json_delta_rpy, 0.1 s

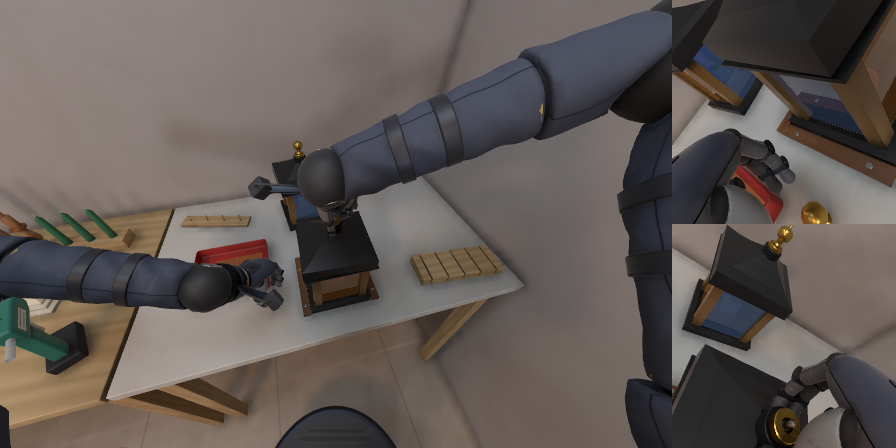R 486 5 239, 4 -8 -100, 100 -6 5, 30, tips 17 25 124, 24 70 125, 6 70 125, -11 43 56, -22 42 51. L 411 161 77, 0 0 -100, -97 26 0, 40, tips 15 -19 124, 24 -74 125, 6 -74 125, -10 -40 66, -21 -39 60. Base. Head 0 45. Camera 132 0 590, 71 0 -70, 0 -100 0

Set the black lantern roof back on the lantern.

{"right": {"position": {"x": -0.8, "y": -0.2, "z": -0.1}, "rotation": {"roll": 0.0, "pitch": -0.1, "yaw": 1.4}, "grip": 0.15}}
